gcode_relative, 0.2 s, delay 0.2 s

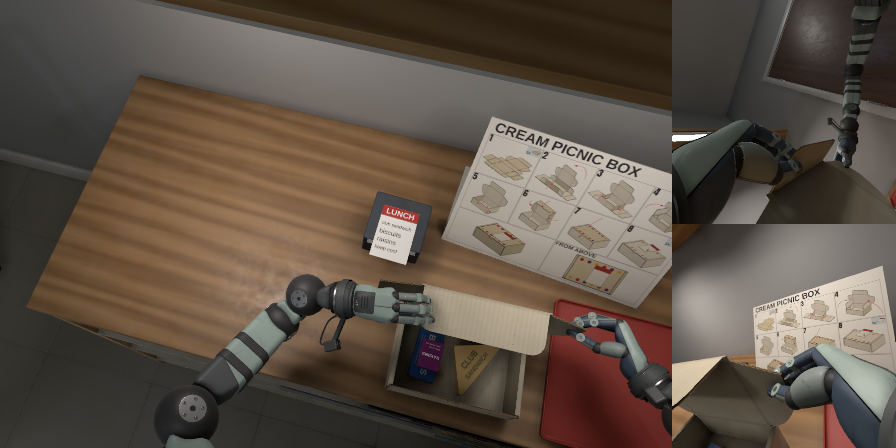R 622 -201 1043, 8 92 -37, 100 -9 0, 0, tips 13 33 105, 22 42 105, 4 44 104, -10 44 102. L 570 54 1090, 24 -92 -32, 20 37 -91, 2, tips 15 -32 105, 20 -48 106, 4 -44 104, -10 -42 101. Base. Camera 353 148 1952, 36 9 -93, 25 -97 0

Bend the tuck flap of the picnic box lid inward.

T1 M100 (index) -0.1 -1.4 -1.1
T1 M100 (ring) 0.1 1.5 -0.3
T2 G91 G1 X1.9 Y7.0 Z7.8 A-0.3 B10.1 C0.1 S11.7
T2 M100 (thumb) -0.9 1.0 -0.2
T2 M100 (index) -0.7 -2.6 -0.8
T2 M100 (middle) 0.0 -2.5 0.1
T2 M100 (ring) 0.0 -1.9 0.0
